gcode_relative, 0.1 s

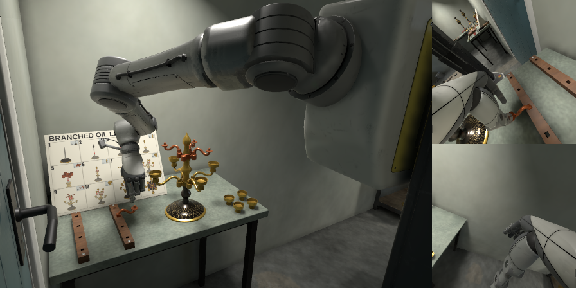R 564 -321 468, 2 7 -100, 99 -13 1, 104, tips 9 -10 133, 25 112 135, 7 113 135, -11 113 131. L 615 395 95, 11 2 -99, 99 9 12, 13, tips 15 -29 134, 16 -71 135, 7 -47 80, -11 -43 71. Base. Camera -258 509 543, 86 -43 -28, -43 -90 5

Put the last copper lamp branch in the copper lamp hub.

T2 G91 G1 X0.0 Y0.0 Z0.0 A0.0 B0.0 C0.0 S12.9
